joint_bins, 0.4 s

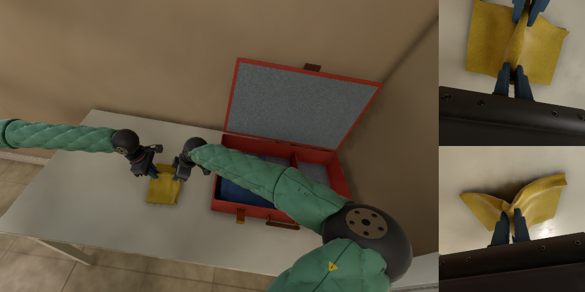R joints 107 36 -125 104 -63 48 -54, 745 -87 65, -9 36 -93, -97 -25 0, 9. L joints 75 37 -85 110 78 -69 -3, 723 -5 63, 9 -36 -93, -97 -25 0, 10. Torso joints 605. Base. Camera 357 -304 799, 64 10 -76, 30 -95 12

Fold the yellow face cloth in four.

135 122 134 122 137 136 129 15 136 133 134 127 140 121 121 15 128 128 128 128
